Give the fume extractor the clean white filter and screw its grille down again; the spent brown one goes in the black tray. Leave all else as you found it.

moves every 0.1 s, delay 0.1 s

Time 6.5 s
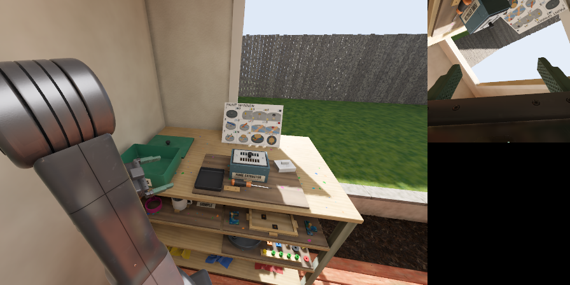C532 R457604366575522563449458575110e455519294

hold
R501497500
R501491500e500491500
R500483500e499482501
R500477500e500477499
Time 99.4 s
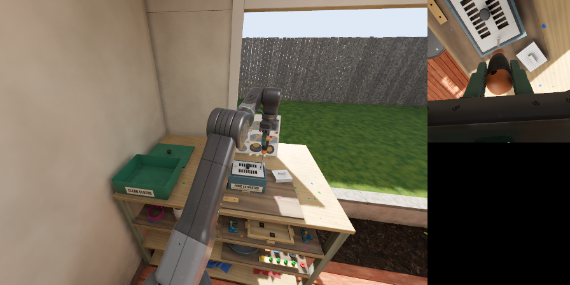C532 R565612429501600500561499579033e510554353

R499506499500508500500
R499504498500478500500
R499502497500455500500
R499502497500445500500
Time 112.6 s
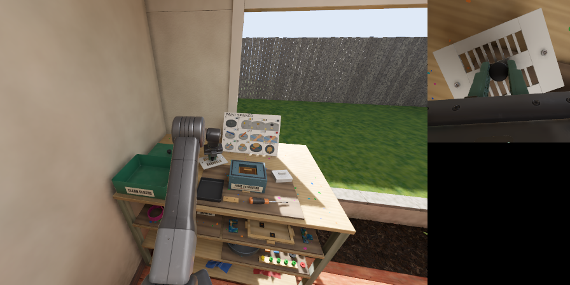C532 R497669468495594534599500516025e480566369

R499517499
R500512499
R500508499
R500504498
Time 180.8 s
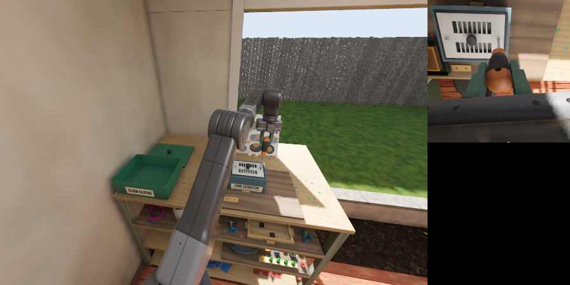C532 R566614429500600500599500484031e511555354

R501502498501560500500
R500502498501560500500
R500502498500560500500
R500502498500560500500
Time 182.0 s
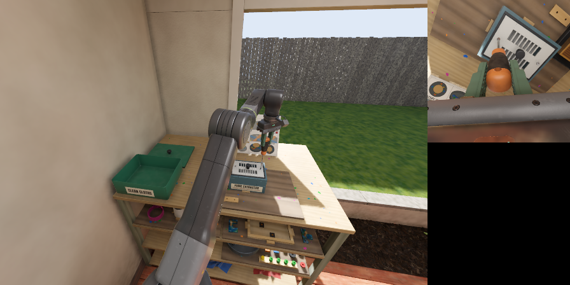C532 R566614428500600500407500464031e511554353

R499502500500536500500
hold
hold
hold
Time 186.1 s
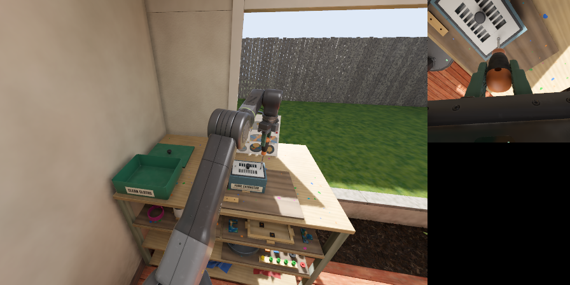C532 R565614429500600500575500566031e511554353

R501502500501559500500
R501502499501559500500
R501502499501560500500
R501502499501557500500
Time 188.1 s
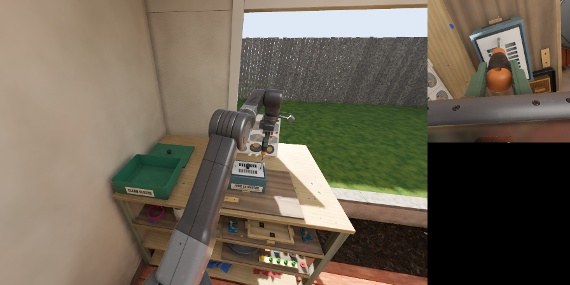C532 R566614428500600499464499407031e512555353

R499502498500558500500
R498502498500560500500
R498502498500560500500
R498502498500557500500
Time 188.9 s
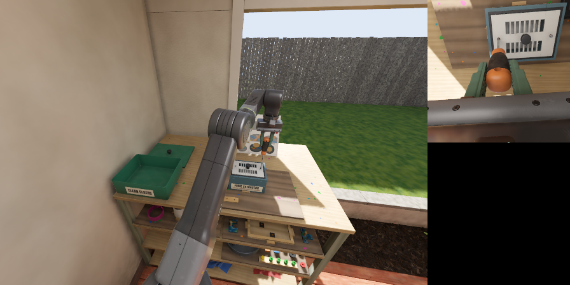C532 R566614428500600500401500514031e511554353

hold
hold
hold
R500500498501500500500
R500501498501501500500
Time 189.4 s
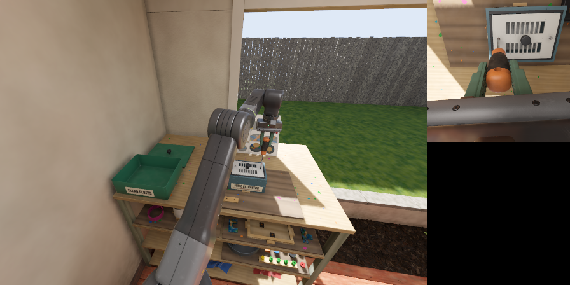C532 R565614428500600500401500510031e511554353

R500502498501504500500
R499502498500506500500
R499502499500505500500
hold
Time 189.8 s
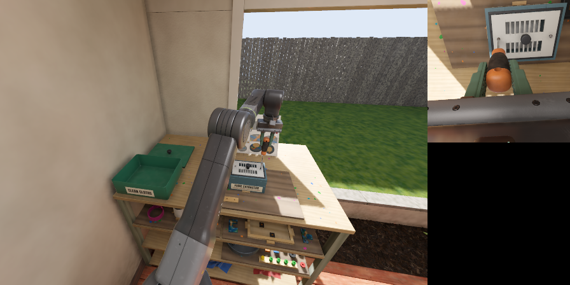C532 R566614428500600501401500515031e511553352

hold
hold
R500502499500498500500
R500501499500495500500
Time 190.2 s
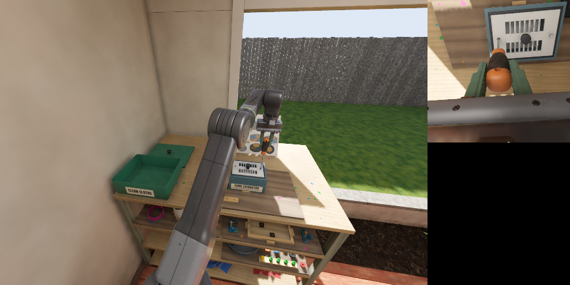C532 R566614428500600500401500515031e511553352

R500498498501495500500
R499495498501494500500
R500494499500476500500
R500496499500455500500
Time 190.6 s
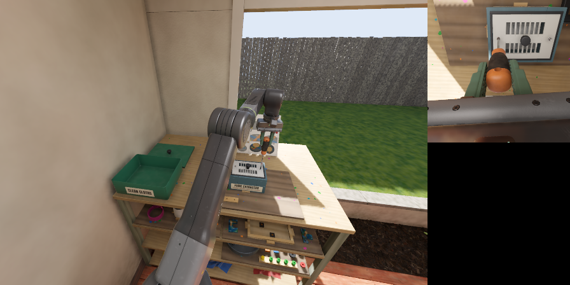C532 R566613427500600501400499503031e511553352

R501499499500445500500
R501498499501443500500
R501498499501443500500
R500499499500443500500
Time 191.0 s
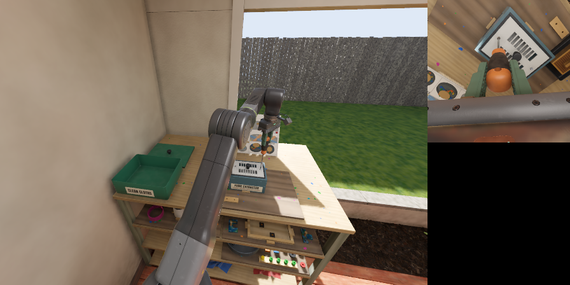C532 R566613428499600500428500430031e512554352

R500499499500443500500
R499499500500447500500
R500499499500466500500
R499499498500487500500
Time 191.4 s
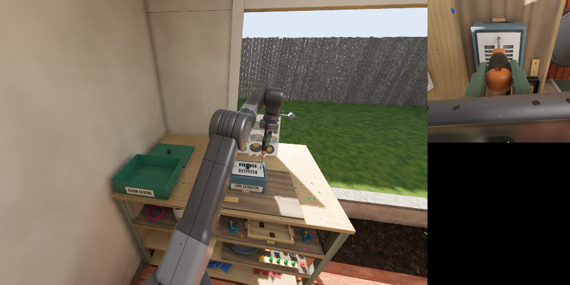C532 R566613428499600500492500400031e512555353

hold
hold
R500503499
R500506499500504500500
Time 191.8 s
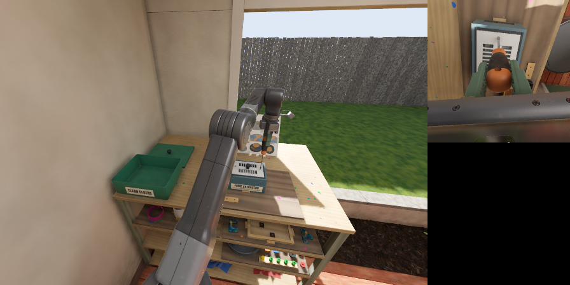C532 R566613428499600500503500400031e512555353

R499505498500524500500
R499502497500546500500
R499502497500558500500
R499502498500559500500
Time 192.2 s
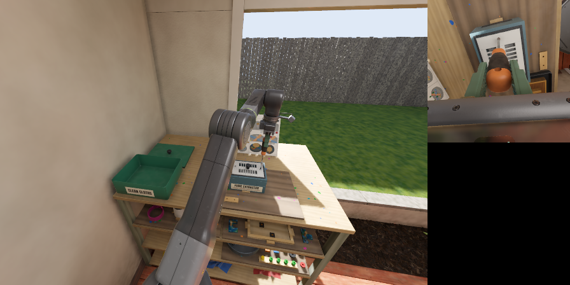C532 R566614428499600500461500408031e512555353

R500499499500483500500
R500499500
hold
hold
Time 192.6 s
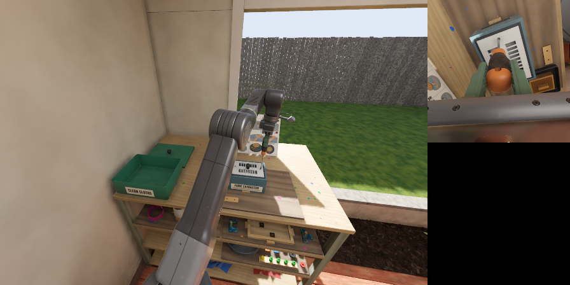C532 R566614428499600500462499407031e512555353

hold
R499499498500505500500
R499498498500511500500
R499493498500509500500
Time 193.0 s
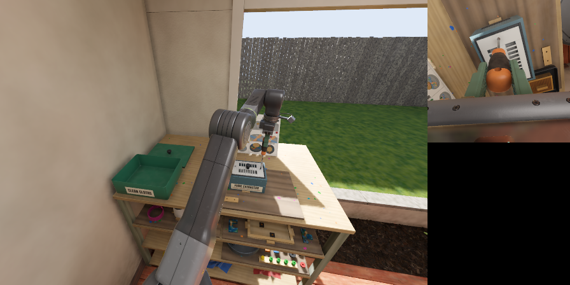C532 R566614428499600500458499409031e512555353

R499487498501502500500
R497481499501489500500
R494478500500476500500
R489483501500461500500
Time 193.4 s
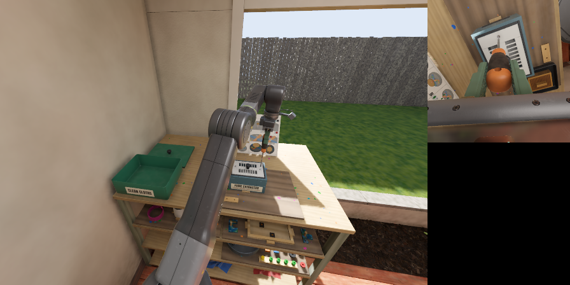C532 R566610428499600500459500409031e511554352

R486490502501450500500
R485493502501445500500
R485494501501444500500
R485495501500444500500
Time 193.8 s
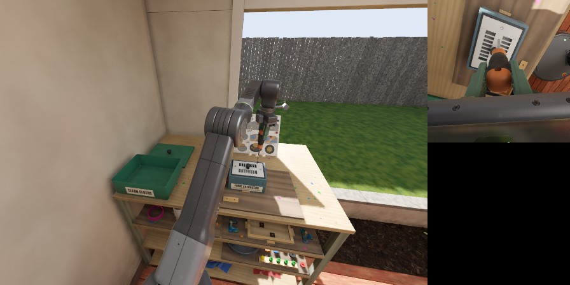C532 R560604429499600500536501407031e509553352

R484495501500444500500
R484495502501443500500
R484494501501443500500
R484495500501444500500
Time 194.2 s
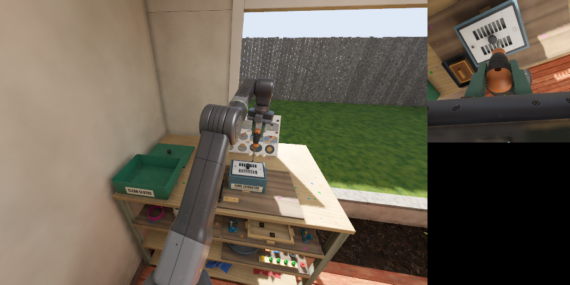C532 R554603431499600500593501464031e505551352

R484496501500444500500
R484497501500443500500
R484499500500443500500
R483500499501444500500
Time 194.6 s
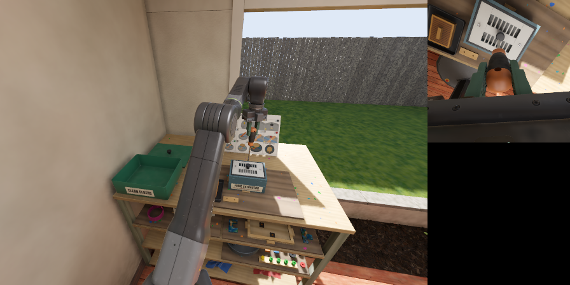C532 R547602432499600499589501545031e502549351

R484500500501444500500
R485501500501443500500
R484502500500443500500
R484501499500444500500
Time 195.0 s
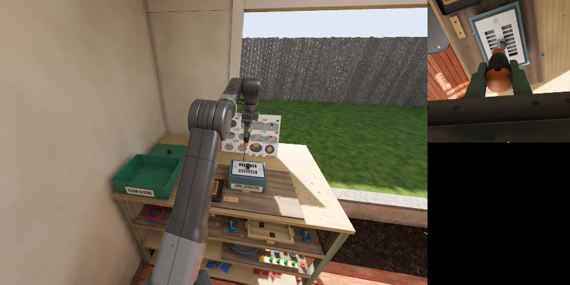C532 R540603432499600499526501597031e498547350

R485500499501444500500
R485501499501443500500
R486501499501445500500
R488501500500454500500
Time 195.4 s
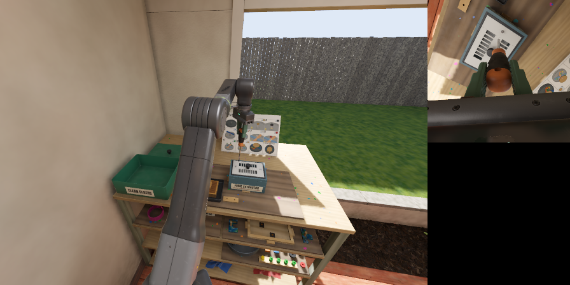C532 R534604432500600499446501584031e495544349

R491500500500465500500
R494500499500477500500
R497499498501487500500
hold
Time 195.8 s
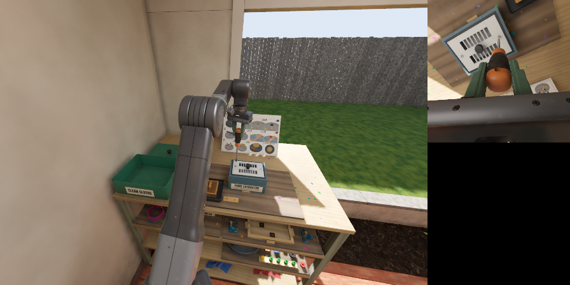C532 R531604433500600499414501551031e493544348

R499498498500498500500
R499499499
hold
R500500499
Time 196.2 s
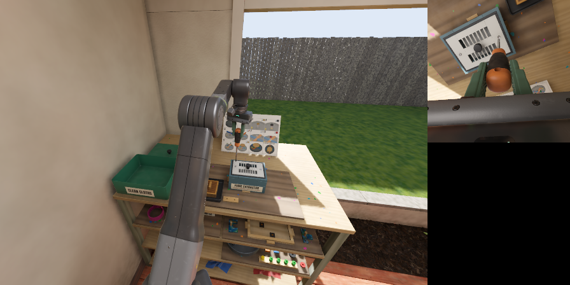C532 R531604433500600500412500548031e493543348

R500505499501501500500
R500511499
R500513499
R499512499
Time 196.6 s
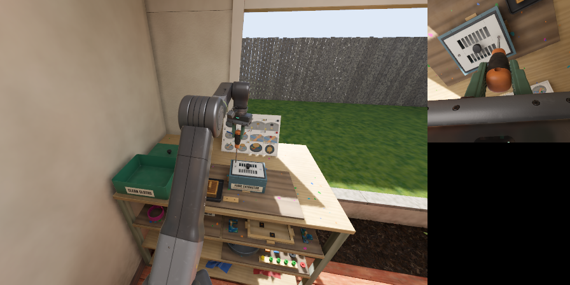C532 R531608433500600500413500549031e493543348

R499508499
R499506498
R500507498
R500508498500505500500
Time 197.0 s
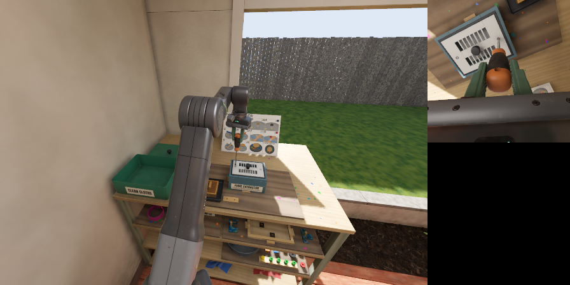C532 R531612433500600500413500549031e493544349

R499505499500525500500
R498504500500546500500
R498504500500557500500
R498504500500560500500
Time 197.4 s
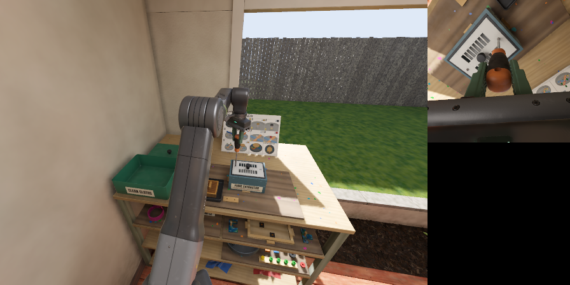C532 R531613434501600500443500582031e493544349

R499504501500560500500
R499504501499560500500
R500504501500560500500
R500504500500560500500
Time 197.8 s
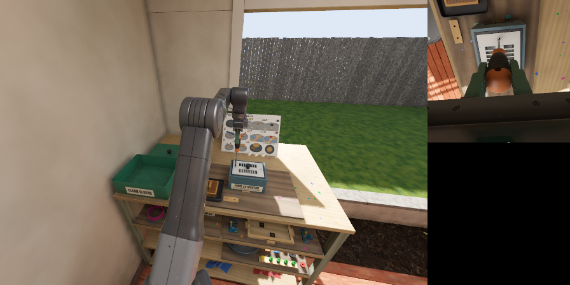C532 R530613434501600500527500596031e493545350

R500504500500560500500
R500504500500560500500
R500504499500560500500
R501504499500560501500
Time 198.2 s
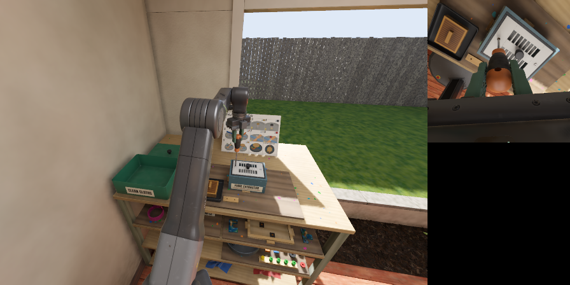C532 R531613435501600499586500551031e493546351

R501504499500560501500
R500504499500561500500
R500504498500561500500
R500504498501560500500
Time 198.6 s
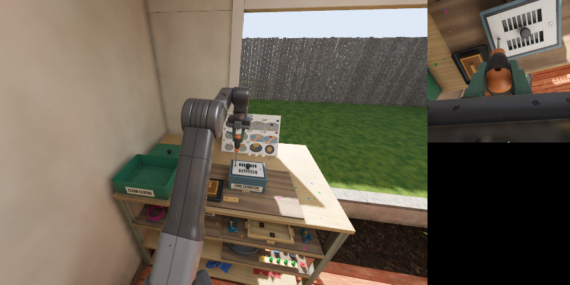C532 R532613435500600499594500465031e494546351

R500504498501560500500
R500504498500560500500
R499504498500560500500
R499504497501560500500
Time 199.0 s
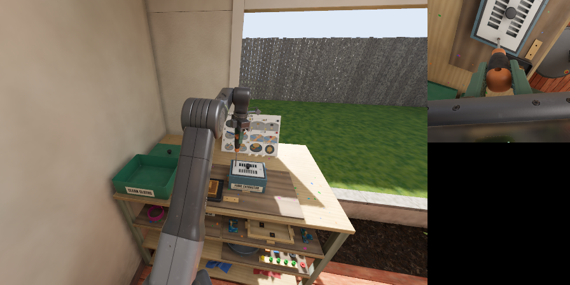C532 R532613434499600500522500403031e494545351

R499504497501560500500
R499504498500560500500
R498504499500560500500
R497504498500560500500
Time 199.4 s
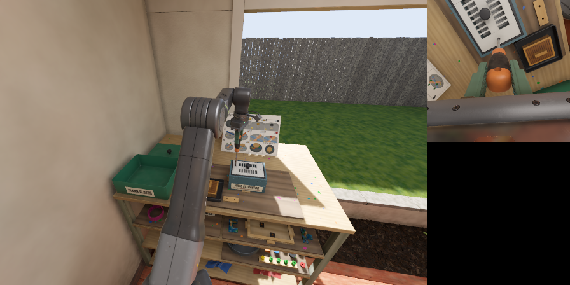C532 R532613434499600500439500421031e494545350

R497504498500560500500
R498504499500556500500
R498504499500536500500
hold
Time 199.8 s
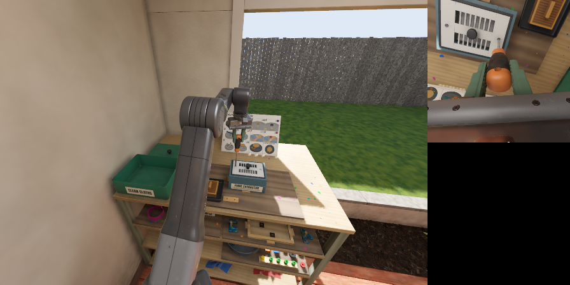C532 R532613433500600501401500490031e494544349

hold
hold
R499499499
R499495499500497499500
R500494499500476499500
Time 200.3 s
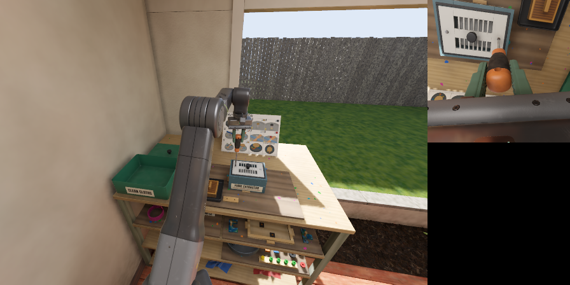C532 R531613433500600501400500495031e493544349

R500495498500454500500
R501498499500444500500
R501499500500442500500
R500499500500441500500
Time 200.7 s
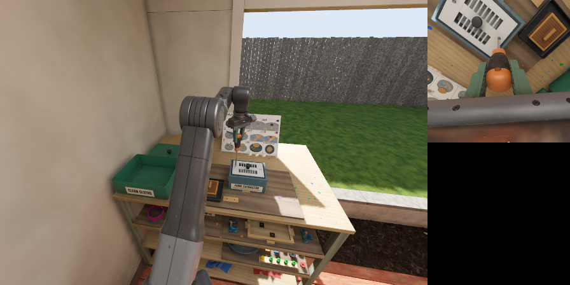C532 R532612433500600500425501434031e493544349

R500499500500441500500
R500499500500441500500
R499499500500441500500
R499499500500441500500
